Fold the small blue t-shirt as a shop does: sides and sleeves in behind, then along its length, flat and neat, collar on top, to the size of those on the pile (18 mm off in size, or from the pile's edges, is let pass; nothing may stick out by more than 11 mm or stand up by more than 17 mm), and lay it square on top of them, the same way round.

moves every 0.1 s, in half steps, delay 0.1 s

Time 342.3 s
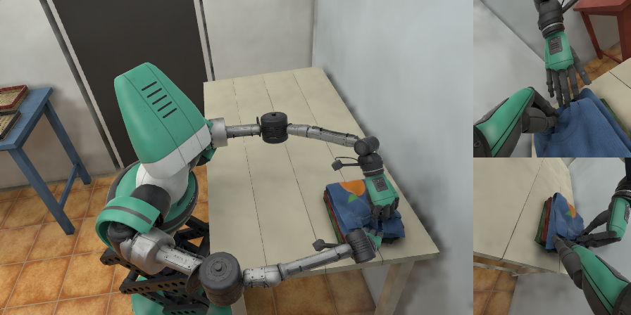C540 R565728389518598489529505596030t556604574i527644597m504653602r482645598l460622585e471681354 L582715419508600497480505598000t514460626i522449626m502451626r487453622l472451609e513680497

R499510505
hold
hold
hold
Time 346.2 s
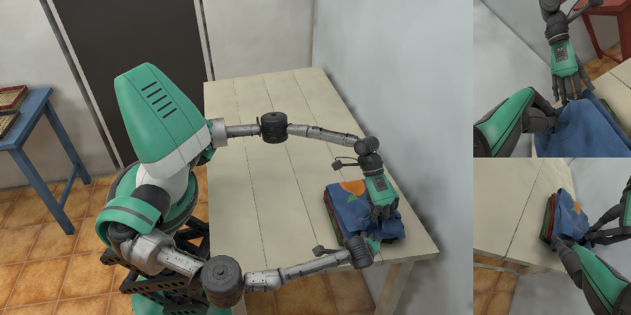C540 R566733389519598490529505596029t556604574i526642599m504653601r482645598l460622585e471684354 L582714419508600497480505598000t514460626i522449626m502451626r487453622l472451609e513680497

R500506500i501502495
R498506501i501503494m501499502
R498506501i501503493
Ri501501497
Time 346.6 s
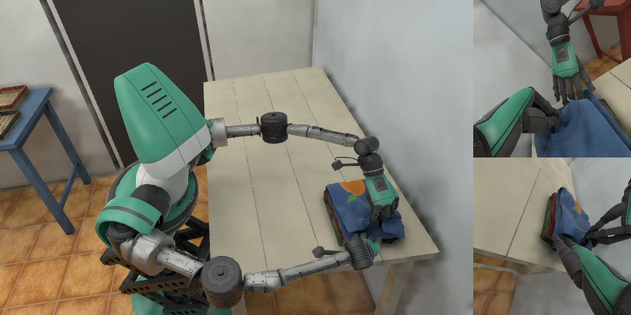C540 R565734389519598490529504596031t556604574i527645594m505654601r482645598l460622585e471685354 L582714419508600497480505598000t514460626i522449626m502451626r487453622l472451609e513680497

Ri501501498
Ri500500501m500497503
Ri500499503m500497504
Ri500499503
Ri500497505m501497504
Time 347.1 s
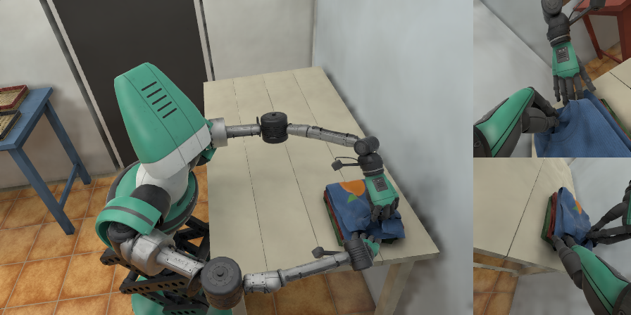C540 R565735389519598490529504596032t556604574i527646592m504654601r482645598l460622585e471685353 L582714419508600497480505598000t514460626i522449626m502451626r487453622l472451609e513680497

Ri500496505m501497503
Ri500496505m501498501
Ri500497504m501498502 Lt504465485i497520491m503509495
Rm501497502 Lt503473489i498516493m503507496
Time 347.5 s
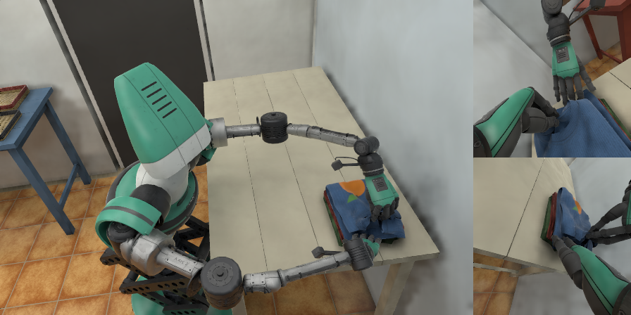C540 R565734389519598490529504596030t556604574i527644596m504653602r482645598l460622585e471685353 L582714419508600497480505598000t514460626i522449626m502451626r487453622l472451609e513680497

Ri500498503 Lt503478492i498513495m502506497
Rm501498502 Lt503481494i500512496m501506497
Lt503484495i502510496m501506497
Lt502485496i499509497m501505498
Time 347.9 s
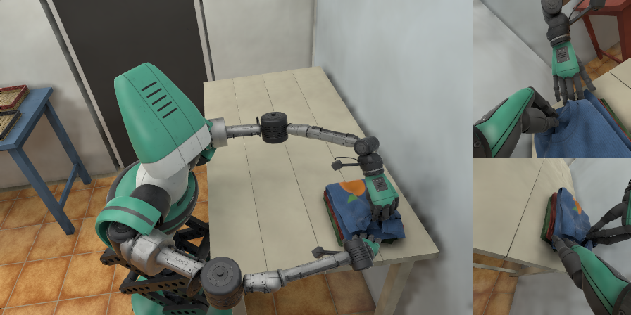C540 R565734389519598490529504596029t556604574i527643597m504652602r482645598l460622585e471685353 L582714419508600497480505598000t514460626i521449626m503450626r487453622l472451609e513680497

Lt501486496i498507498
Lt501486496
Lt502487497i499507498
Ri500498501 Lt502488497
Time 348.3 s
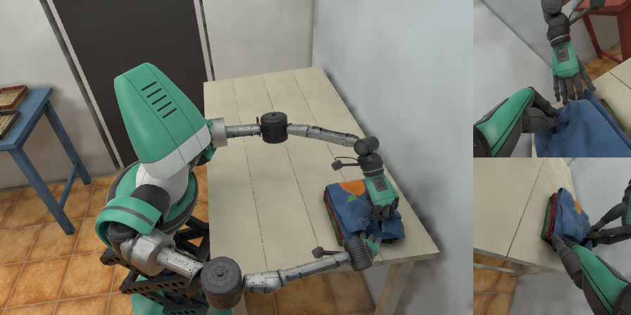C540 R565734389519598490529504596029t556604574i527643598m504653602r482645598l460622585e471685353 L582714419508600497480505598000t514461626i522449626m503450627r487453622l472451609e513680497

Rm502499502 Li499507498m501504498
Lt502489497
Ri500499501
hold
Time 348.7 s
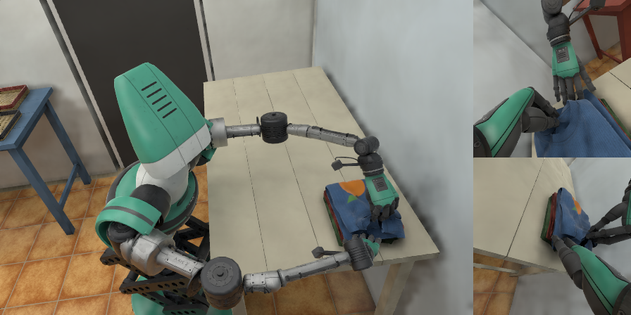C540 R565734389519598490529504596029t556604574i527643597m505653602r482645598l460622585e471685353 L582714419508600497480505598000t514461626i522449626m503450627r487453622l472451609e513680497

hold
hold
Rm501498502
Li499506498
Rm500499501
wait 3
Ri501499502
hold
hold
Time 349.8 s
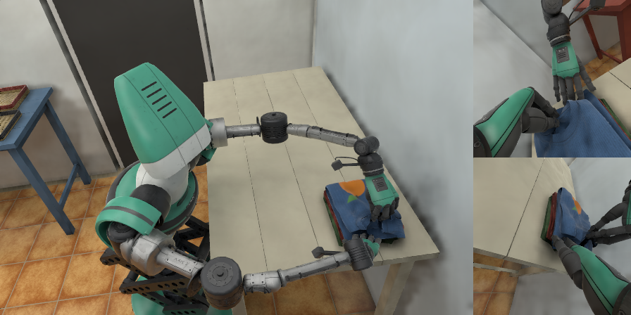C540 R565734389519598490529504596030t556604574i527644597m504654602r482645598l460622585e471685353 L582714419508600497480505598000t514461626i522449626m503450627r487453622l472451609e513680497

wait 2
Rm501498502 L500498500
L500494500
L499492503
L499490503
Ri500499501 L501492502
